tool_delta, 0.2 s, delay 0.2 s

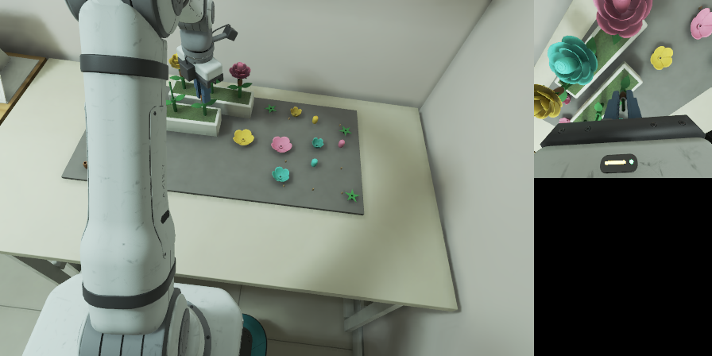R -112 609 630, 0 100 0, 69 0 -72, 12. Base. Camera 738, 7 84 54, 100 -8 0

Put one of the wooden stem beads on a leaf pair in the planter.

R500500504500500500511 B500500500
